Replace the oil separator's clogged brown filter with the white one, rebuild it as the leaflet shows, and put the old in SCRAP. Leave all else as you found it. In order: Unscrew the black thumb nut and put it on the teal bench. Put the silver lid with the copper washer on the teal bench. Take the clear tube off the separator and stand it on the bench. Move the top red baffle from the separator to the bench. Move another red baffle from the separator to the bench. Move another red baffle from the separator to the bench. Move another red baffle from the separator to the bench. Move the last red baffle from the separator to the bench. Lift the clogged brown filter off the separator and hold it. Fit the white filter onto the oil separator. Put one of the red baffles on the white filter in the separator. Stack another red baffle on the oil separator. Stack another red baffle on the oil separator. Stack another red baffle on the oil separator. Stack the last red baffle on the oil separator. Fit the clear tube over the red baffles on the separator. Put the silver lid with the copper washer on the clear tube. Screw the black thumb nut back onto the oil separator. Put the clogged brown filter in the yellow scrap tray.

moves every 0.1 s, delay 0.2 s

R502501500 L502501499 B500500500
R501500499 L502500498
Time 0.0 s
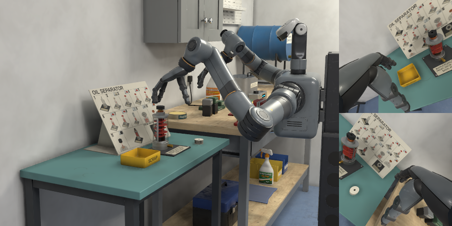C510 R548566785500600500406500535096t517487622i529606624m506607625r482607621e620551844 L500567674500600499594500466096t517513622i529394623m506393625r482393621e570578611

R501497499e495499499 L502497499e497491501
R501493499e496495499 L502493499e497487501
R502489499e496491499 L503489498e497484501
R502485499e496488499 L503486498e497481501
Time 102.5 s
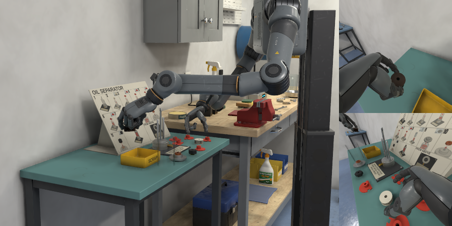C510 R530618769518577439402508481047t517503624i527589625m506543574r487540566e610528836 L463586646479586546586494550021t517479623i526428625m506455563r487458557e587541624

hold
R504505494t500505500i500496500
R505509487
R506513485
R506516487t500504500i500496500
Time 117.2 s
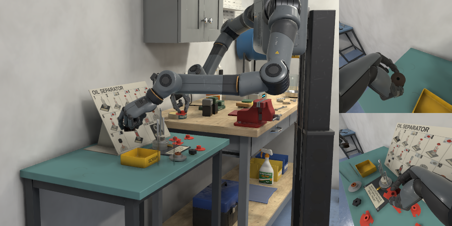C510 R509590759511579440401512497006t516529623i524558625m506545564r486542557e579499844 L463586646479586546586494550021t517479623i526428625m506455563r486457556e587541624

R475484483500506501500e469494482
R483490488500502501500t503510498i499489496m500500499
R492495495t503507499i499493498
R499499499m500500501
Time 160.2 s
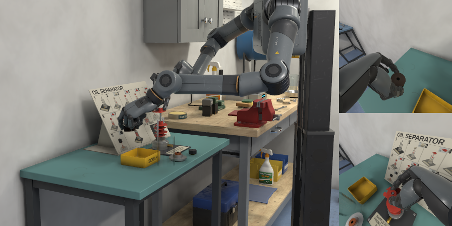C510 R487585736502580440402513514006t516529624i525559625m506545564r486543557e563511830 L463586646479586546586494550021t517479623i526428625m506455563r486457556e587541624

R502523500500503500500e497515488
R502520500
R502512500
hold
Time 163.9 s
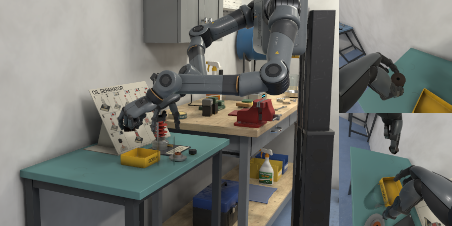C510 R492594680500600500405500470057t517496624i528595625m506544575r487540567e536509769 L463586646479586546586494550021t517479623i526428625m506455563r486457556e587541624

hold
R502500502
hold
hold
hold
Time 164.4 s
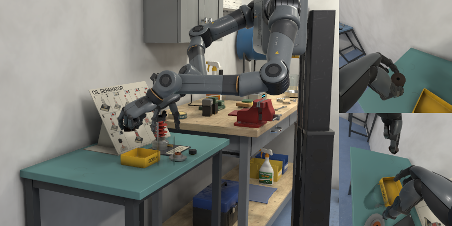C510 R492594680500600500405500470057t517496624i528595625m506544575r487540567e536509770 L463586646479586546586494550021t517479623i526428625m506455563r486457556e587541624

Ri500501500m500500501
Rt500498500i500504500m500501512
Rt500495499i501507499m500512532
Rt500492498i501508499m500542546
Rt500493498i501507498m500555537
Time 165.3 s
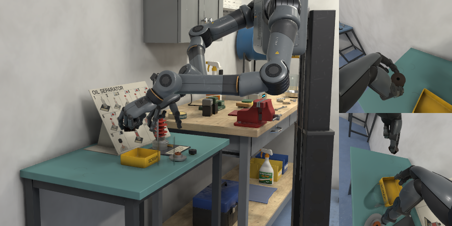C510 R492594680500600500405500470096t517488622i529603625m506600626r487540567e536509770 L463586646479586546586494550021t517479623i526428625m506455563r486457556e587541624

hold
R503507493t500509502i500501500m500498500
R505513486i500497500m500495500
R505518488m500495500
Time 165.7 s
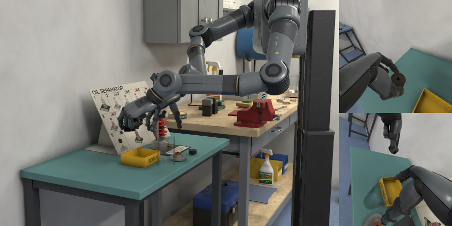C510 R492594680500600500404500470096t517488622i529602625m506607625r487540567e536509770 L463586646479586546586494550021t517479623i526428625m506455563r486457556e587541624

R503520493i500496500m500495500
R502519497i500497500m500495500
R502516500t500502500i500499500m500499500e507508490
R502510502t500507501i500498500m500498500r500500499e504504493
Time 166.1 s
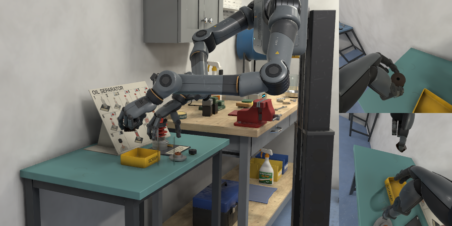C510 R493602675500600500405500470087t517496624i528598625m506601625r487540567e540514763 L463586646479586546586494550021t517479623i526428625m506455563r486457556e587541624

Rt500501500i500501500r500500499e502501496
R502500501t500505501i500497500m500495500
Rt500497499i500500499m500498500r500500501
Rt500500499i500499500m500498500r500500501
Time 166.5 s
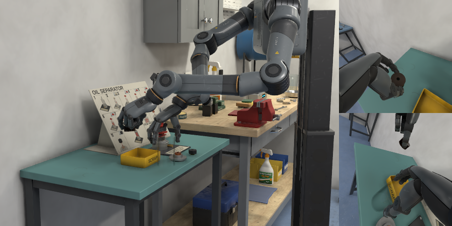C510 R493605675500600500405500470081t517500624i528597625m506598624r487540566e541516761 L463586646479586546586494550021t517479623i526428625m506455563r486457556e587541624

R502501501t500505499i500495500m500494500
R502502501t500511500i499489500m500488500
R502502501t500512500i499489500m500488500
Rt500510500i499489500m500488500
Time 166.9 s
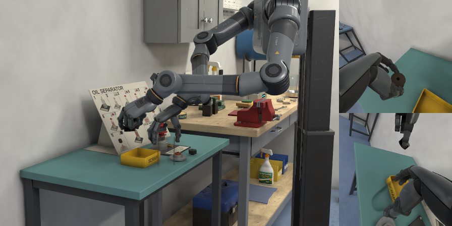C510 R493606675500600500405500470074t517503623i528593625m506593625r487540567e541516761 L463586646479586546586494550021t517479623i526428625m506455563r486457556e587541624

Rt500502500i500501500m500501500
Rt500507500i500499500m500499499r500500498
Rt501514500i500498500m500497499r500500497
Ri500496500m500495499
Rt501513499i500493500m500492499r500500497
R502499501r500500497
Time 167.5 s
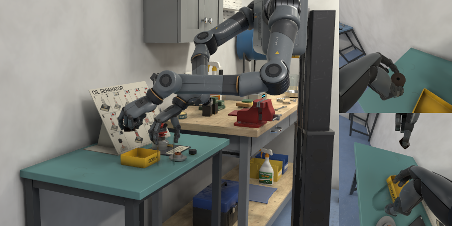C510 R493606675500600500405500470062t517508624i527587625m506587624r487540565e541516761 L463586646479586546586494550021t517479623i526428625m506455563r486457556e587541624

R502490501
R501478501r500500497
R501467506500502500500e489481511
R501459513500504500500e486477517
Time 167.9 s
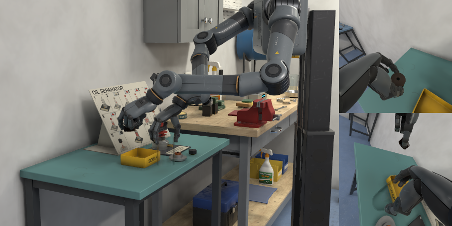C510 R493604675500600500405500470061t517509624i527586625m506587624r487540562e541515762 L463586646479586546586494550021t517479623i526428625m506455563r486457556e587541624

R500457523500507500500r500501497e487477525
R499460532500511500500e490479529
R498460536500512500500e493481531
R498460538501513499500e495480530
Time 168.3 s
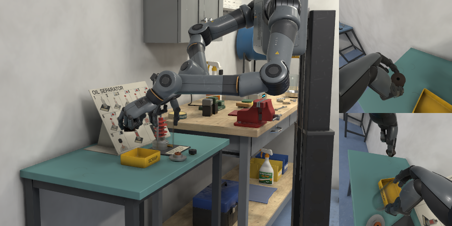C510 R493587681500600500403500476061t517509624i527586625m506587624r487541559e535506771 L463586646479586546586494550021t517479623i526428625m506455563r486457556e587541624

R498461538501513499500r500501499e497480529
R498462537501512500500e499481528
R497463537501512500500e501481528
R497465539501511500500e503481528
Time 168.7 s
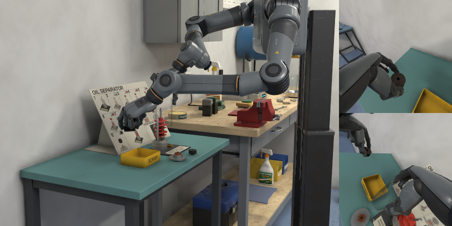C510 R491569697500600499400500496061t517509624i527586625m506587624r487542557e533497786 L463586646479586546586494550021t517479623i526428625m506455563r486457556e587541624

R497476542501508499500e506484530
R497488545501505499500e510488534
R497496546
R497502543500501500500
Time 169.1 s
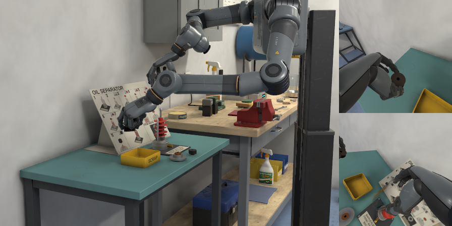C510 R490555714500600500401500511061t517509624i527586625m506587624r486542556e535489800 L463586646479586546586494550021t517479623i526428625m506455563r486457556e587541624

R498509534
R500517523
R500523511
R500527502e498512494
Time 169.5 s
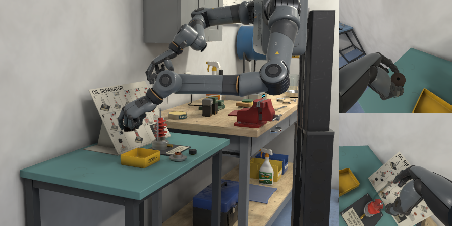C510 R488556732500600499401500513061t517509624i527586625m506587624r486542556e541487815 L463586646479586546586494550021t517479623i526428625m506455563r486457556e587541624

R502526499e496510491
R502520499
R502512500
hold
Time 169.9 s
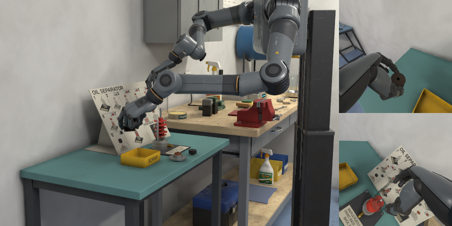C510 R487566735500600500401500513061t517509624i527586625m506587624r486542556e542491815 L463586646479586546586494550021t517479623i526428625m506455563r486457556e587541624

hold
hold
hold
hold
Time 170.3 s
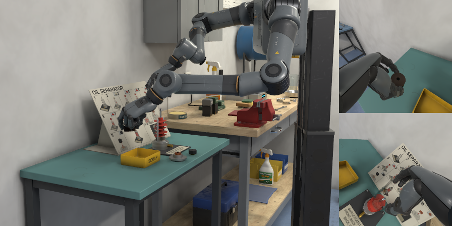C510 R488569735500600500401500513061t517509624i527586625m506587624r486542556e542493815 L463586646479586546586494550021t517479623i526428625m506455563r486457556e587541624

hold
R502500500
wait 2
R502501499
R503503498
hold
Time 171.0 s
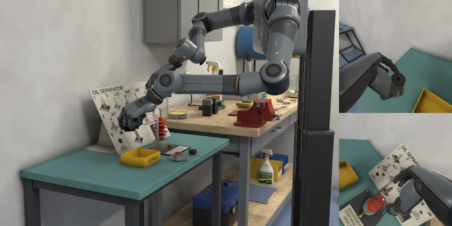C510 R488569735500600500401500513061t517509624i527586625m506587624r486542556e542493815 L463586646479586546586494550021t517479623i526428625m506455563r486457556e587541624

R502504500
R502508500
R502513500
R501516500
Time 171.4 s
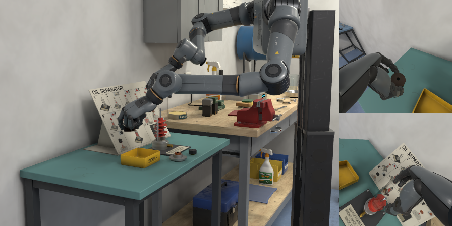C510 R488570734500600500401500513061t517509624i527586625m506587624r486542556e542494814 L463586646479586546586494550021t517479623i526428625m506455563r486457556e587541624

R502516500
R502514500
R502513500
R502508500
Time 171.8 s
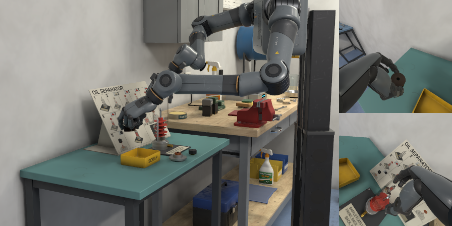C510 R488576734500600500401500513061t517509624i527586625m506587624r486542556e542498813 L463586646479586546586494550021t517479623i526428625m506455563r486457556e587541624

hold
hold
R502510501
R502521501e498509491
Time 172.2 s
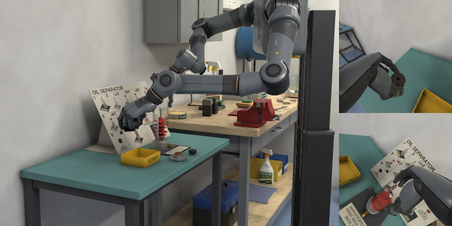C510 R488580734500600500401500513061t517509624i527586625m506587624r486542556e542500812 L463586646479586546586494550021t517479623i526428625m506455563r486457556e587541624

R501529500e498513489
R501531500e499516488
R502527500
R502519500
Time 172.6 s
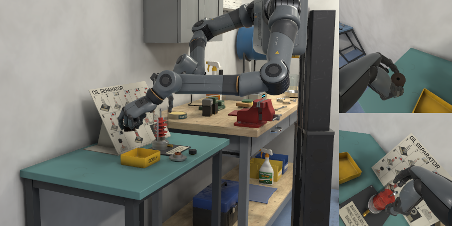C510 R488588734500600500401500513061t517509624i527586625m506587624r486542556e542503810 L463586646479586546586494550021t517479623i526428625m506455563r486457556e587541624

R502510500
hold
hold
R501501501t500510500i500495500m500494500
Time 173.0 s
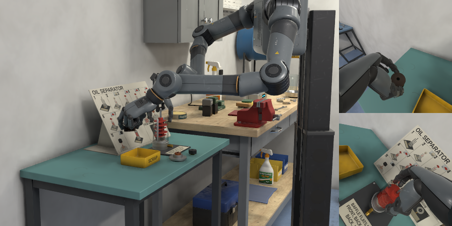C510 R488597734500600500401500513061t517509624i527586625m506587624r486542556e543508808 L463586646479586546586494550021t517479623i526428625m506455563r486457556e587541624

Rt500503500i500498500m500498500
Rt500499500i500501500m500501500
R502501500t500499500i500502500
Rt500499500i500502500m500502500
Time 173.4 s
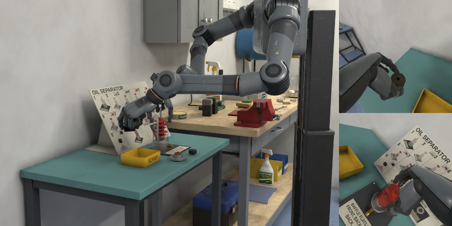C510 R488597734500600500401500513064t517507624i527587625m506588624r486542556e543508808 L463586646479586546586494550021t517479623i526428625m506455563r486457556e587541624

R502499500t500498500i500503500m500503500
R502490500t500493500i501505500m500506500r500499502
R501480500t500490500i501508500m500509500r500499505
R502469499m500506500r500498506e495482503
R504462498r500499506e494478503
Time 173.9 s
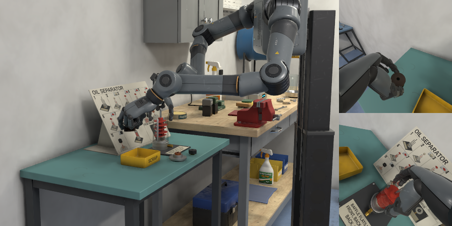C510 R488594734500600500401500513072t516503624i528591625m506592624r487542557e543508809 L463586646479586546586494550021t517479623i526428625m506455563r486457556e587541624

R507465490r500499505e493483497
R512475480r500500504
R517486467
R521497458
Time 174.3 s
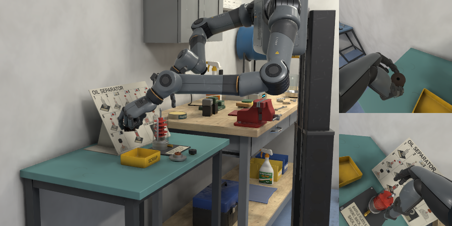C510 R489579731500600500401500513084t516496624i528596625m506597624r487540565e542500811 L463586646479586546586494550021t517479623i526428625m506455563r486457556e587541624

R522506456500499500500e489512462
R521515459500497500500e492512463
R517528468500494500500
R513540477500492500500
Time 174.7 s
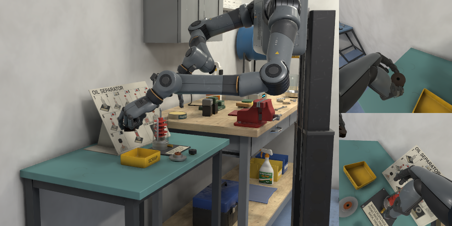C510 R498578713500600500401500512084t516496624i528596625m506597624r487540566e537503799 L463586646479586546586494550021t517479623i526428625m506455563r486457556e587541624

R510547483500491500500
R508549487500490500500e507521481
R507548489499490501500e507519482
R507545490499491501500e509519483
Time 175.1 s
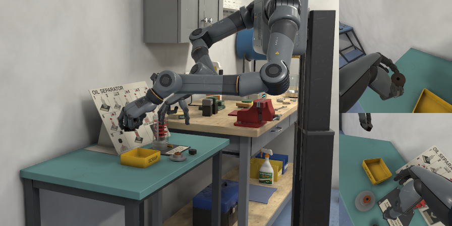C510 R503596703500600501400500500084t516496624i528596625m506597624r487540566e538512787 L463586646479586546586494550021t517479623i526428625m506455563r486457556e587541624

R506535492499494500500e508516486
R504523496500496500500
R502512499
R502504500499499500500
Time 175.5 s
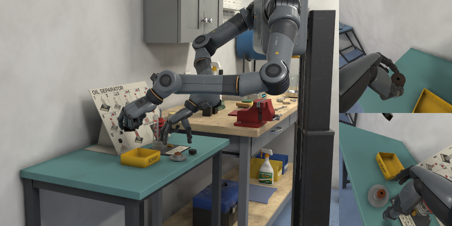C510 R505613698500600500401500489084t516496624i528596625m506597624r487540566e541520780 L463586646479586546586494550021t517479623i526428625m506455563r486457556e587541624

hold
hold
R501508493t500503500i500498500m500497500
R502516485t500508500i499492500m500491500
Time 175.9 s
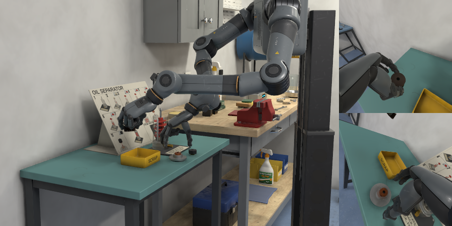C510 R505615698500600500401500487084t516496624i528596625m506597624r487540566e542521780 L463586646479586546586494550021t517479623i526428625m506455563r486457556e587541624

R502519487t500512500i499488500m500488500
R502518493t500512500i499489500m500488500
R502511497t500502500i500500499m500499500
Rt501506500i500498500m500497500r500500499
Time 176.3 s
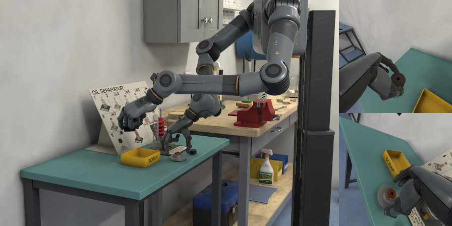C510 R505622693500600500401500487065t516505624i527587625m506587624r487540566e545525774 L463586646479586546586494550021t517479623i526428625m506455563r486457556e587541624

Rt500503500i500496500m500497500r500500501
R501500501
Rt500502500i500498500m500498500r500500501
Rt500508500i500496500m500496500r500500498
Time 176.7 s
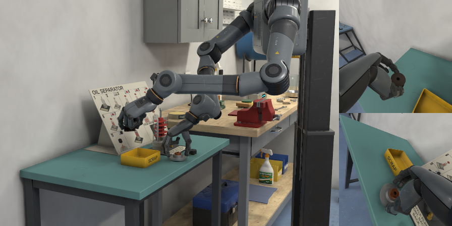C510 R505623693500600500401500487055t517511624i527583625m506582625r487540566e546527772 L463586646479586546586494550021t517479623i526428625m506455563r486457556e587541624

Rt500504500i500495500m500495500r500500499
R501502501t500508500i499489500m500490500
Rt500511500i499488500m500488500r500500501
Ri499488500m500488500
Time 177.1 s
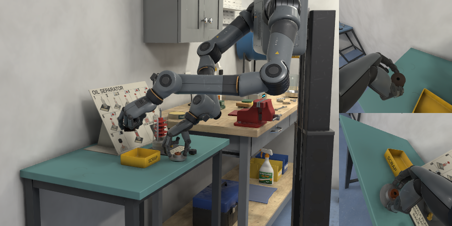C510 R505623693500600500401500487045t517516624i526578625m506578625r487540566e546527772 L463586646479586546586494550021t517479623i526428625m506455563r486457556e587541624

Rt500507500i500503500m500495500
Rt500501499i500499499
Rt501508498i500494499m500497499r500500499
Rt501515496i499490498m500493497r500500497
Rt502520495i499489498m500492497
R502502500r500500497
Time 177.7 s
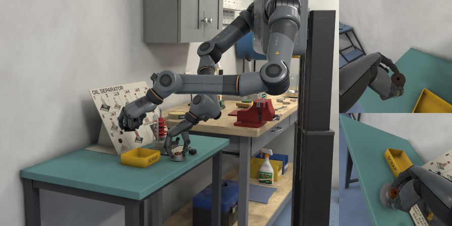C510 R505623693500600500401500487031t517522624i526570625m506568625r487540566e547527772 L463586646479586546586494550021t517479623i526428625m506455563r486457556e587541624

R502496500m500492497r500500497
R502486501r500500497e493490501
R500474502i499489497r500500497e488483506
R500463505501502500500e486480512
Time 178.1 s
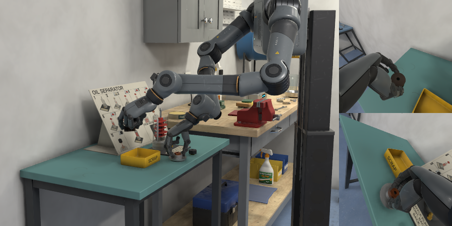C510 R505623693500600500401500487028t516523623i526569625m506567624r487540563e546527773 L463586646479586546586494550021t517479623i526428625m506455563r486457556e587541624

R498456510501504500500r500501497e486478517
R495454516500506500500e487477521
R493454521500508500500e489476523
R492454523501508500500r500501498e491476522
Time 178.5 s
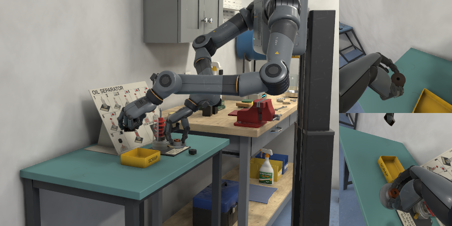C510 R504608695500600500400500490028t516523623i525569625m506566624r487541559e541519779 L463586646479586546586494550021t517479623i526428625m506455563r486457556e587541624

R491453523501508500500e493476522
R492454522500509500500e494476520
R491458525500508500500
R490467528501507500500
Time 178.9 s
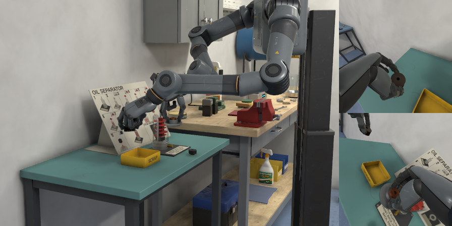C510 R500587705500600500400500502028t516523623i525569625m506566624r487542557e537508790 L463586646479586546586494550021t517479623i526428625m506455563r486457556e587541624

R488480531501505500500
R486493534
R487503535e507492523 Lt501487497i499512498
R487507534e508493522
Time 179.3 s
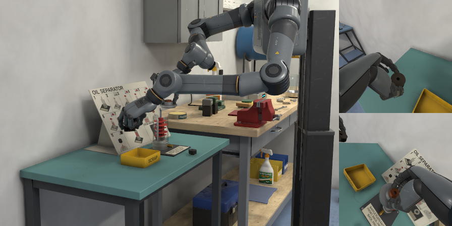C510 R495573716499600500401499512028t516523623i525569625m506566624r487542556e537500800 L463586646479586546586494550021t517479623i526428625m506455563r486457556e587541624

R489507530e507495517
R492506523500501500500
R496503514
R499501506
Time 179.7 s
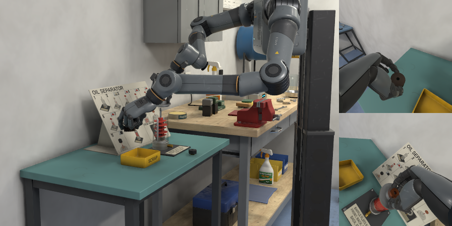C510 R489575731500600500401500513028t516523623i525569625m506566624r487542556e541497811 L463586646479586546586494550021t516478623i526427625m506455563r486457556e587541624

hold
hold
hold
hold
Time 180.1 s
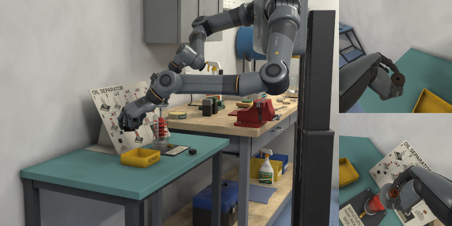C510 R487576735500600500401500513028t516523623i525569625m506566624r487542556e542497814 L463586646479586546586494550021t516478623i526427625m506455563r486457556e587541624

R503501500
R503503500 Lt504488498i499513497
R503505500
R502506500
R502506500
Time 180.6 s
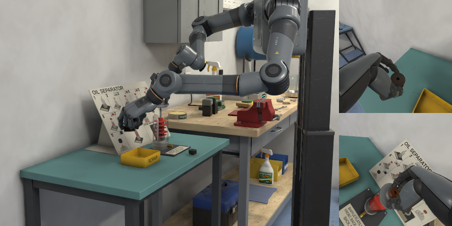C510 R487576735500600500401500513028t516523623i525569625m506566624r487542556e542498813 L463586646479586546586494550021t516478623i526427625m506455563r486457556e587541624

hold
R502501500
hold
hold
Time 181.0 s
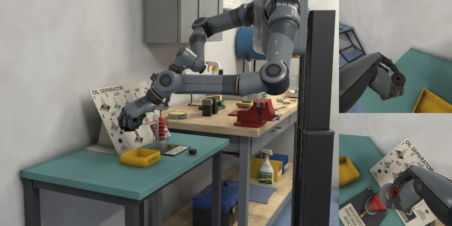C510 R488578735500600500401500513028t516523623i525569625m506566624r487542556e543499813 L463586646479586546586494550021t517479623i526428625m506455563r486457556e587541624

R502501500
R502503500498500501500
R502505501
R502506501t504519496i499489497m500493498r500501500
R502506500
